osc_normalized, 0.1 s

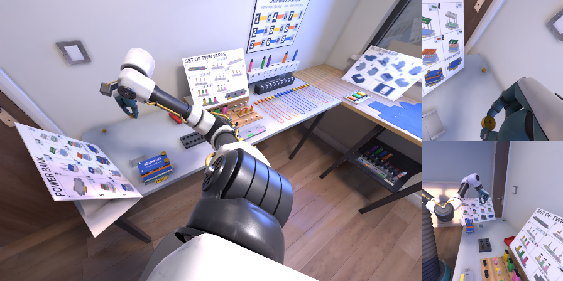R 478 -412 269, 0 0 -100, 99 -12 0, 7, tips 15 31 124, 16 62 125, 6 45 62, -10 43 56, -22 42 51. Base. Head -69 47. Camera 37 -80 647, 22 -63 -74, -93 -36 3

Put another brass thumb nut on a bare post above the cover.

[-0.042, 0.069, -0.099, -0.001, -0.001, -0.064, 1.00, 0.000, 0.000, 0.000, 0.000, 0.000, 0.000, 0.000, 0.000, 0.000, 0.000, 0.000, 0.000, 0.000, 0.000, 0.000, 0.000, 0.000, 0.000, 0.000, 0.000]
